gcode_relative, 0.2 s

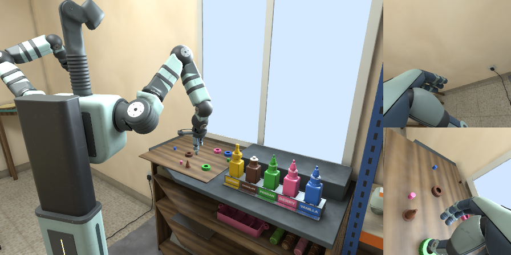R 357 -335 114, 0 0 -100, 96 29 0, 36, tips 13 15 105, 20 63 106, 5 63 105, -9 34 55. L 441 330 394, 0 0 -100, -99 -17 0, 81, tips 13 10 103, 18 -89 104, 3 -89 105, -11 -90 102. Base. Camera -691 -614 593, 91 26 -32, 27 -96 -2

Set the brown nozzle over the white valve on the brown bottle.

T1 G91 G1 X9.7 Y26.8 Z-25.2 A0.0 B0.0 C0.0 S36.6
T2 G91 G1 X0.2 Y0.4 Z-0.2
